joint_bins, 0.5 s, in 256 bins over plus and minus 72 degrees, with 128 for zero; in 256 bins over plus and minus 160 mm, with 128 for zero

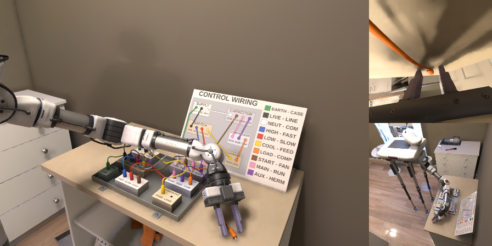R joints 13 60 80 71 -102 -61 -116, 507 -581 15, -52 -56 -64, 73 -68 0, 36. Torso joints 677. Base. Camera -19 -752 560, 78 49 -39, 53 -85 1

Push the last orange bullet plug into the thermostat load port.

127 129 128 129 128 128 127 0 128 128 128 128
